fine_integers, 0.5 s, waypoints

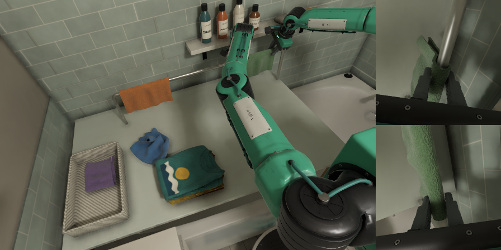R 875 -192 199, 43 9 -90, 90 -4 42, 23. L 880 0 195, 42 -10 -90, 91 4 42, 24. Base. Camera 4 440 820, 66 -10 -74, -29 -95 -13
87505,-19247,19941,20363,19922,5516,2269,87994,34,19488,19228,19569,3233,2442,0,0,0

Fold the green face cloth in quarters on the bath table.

87313,-19283,20493,20325,19884,5606,1969,87764,60,20057,19251,19550,3293,1973,5,1,2
